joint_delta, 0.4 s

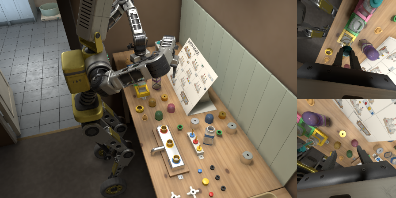R joints 124 28 -116 102 -62 78 9, 420 -100 222, 0 0 -100, 82 -58 0, 62. L joints 125 18 -110 121 116 -67 20, 298 26 188, 0 0 -100, 95 31 0, 21. Torso joints 407. Base. Camera 24 -1117 1076, 19 70 -69, 96 -29 -3

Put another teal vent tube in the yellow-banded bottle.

R501500500500500501500500 L457469438514421568539496 B500500500
